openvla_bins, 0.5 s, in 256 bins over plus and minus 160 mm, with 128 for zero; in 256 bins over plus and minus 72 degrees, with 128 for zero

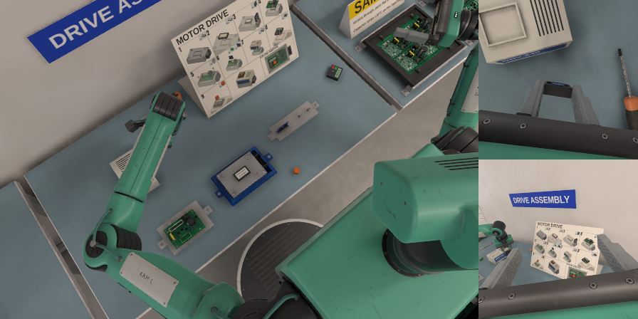R 403 -357 822, -94 -28 17, 32 -90 28, 110. L -258 -53 1061, -34 39 85, -21 -92 33, 40. Base. Camera 1064, 1 -34 -94

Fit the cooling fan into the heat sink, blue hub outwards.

128 128 128 128 128 128 255 160 125 112 128 140 161 59 128 128 128
